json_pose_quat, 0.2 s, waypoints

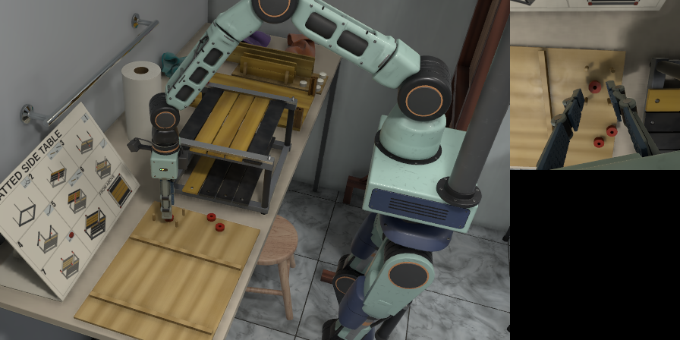R 570 110 60, 0 0 -100, 27 -96 0, 42. Camera 135 1094 1049, 17 -76 -63, -96 -27 7
{"arm": {"position": [0.570, 0.110, 0.060], "rotation": [0.001, -0.991, -0.134, 0.000], "gripper": 0.042}}

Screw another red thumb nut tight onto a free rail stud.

{"arm": {"position": [0.570, 0.110, 0.042]}}
